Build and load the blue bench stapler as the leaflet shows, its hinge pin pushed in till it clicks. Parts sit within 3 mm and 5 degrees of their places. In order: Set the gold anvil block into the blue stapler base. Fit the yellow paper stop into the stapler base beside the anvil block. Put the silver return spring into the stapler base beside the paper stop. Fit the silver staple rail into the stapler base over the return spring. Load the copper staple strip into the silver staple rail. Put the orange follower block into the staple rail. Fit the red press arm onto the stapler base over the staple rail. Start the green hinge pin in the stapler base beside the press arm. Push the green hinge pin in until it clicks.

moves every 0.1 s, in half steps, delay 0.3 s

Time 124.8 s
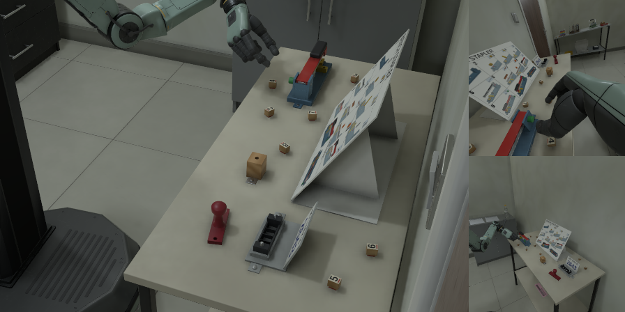C537 R528704628570565470459501409030t519522648i520590651m508553590r487548580e430683625

hold
hold
hold
hold
hold
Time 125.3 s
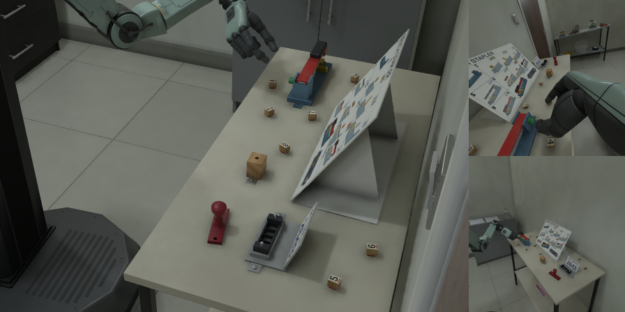C537 R527703628570565469459501409028t519524648i520589650m508553590r487548580e429683625

hold
hold
hold
hold
hold
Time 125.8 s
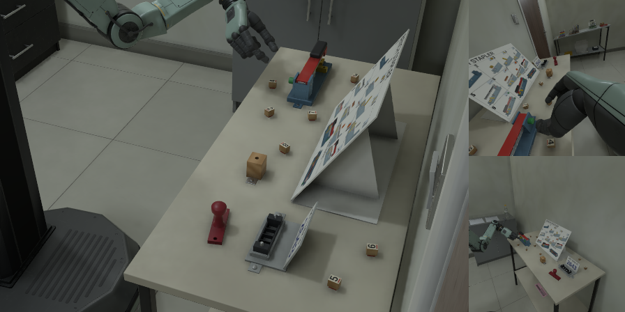C537 R527703628570565469459501409028t519524648i520589650m508553590r487548580e429683625

done
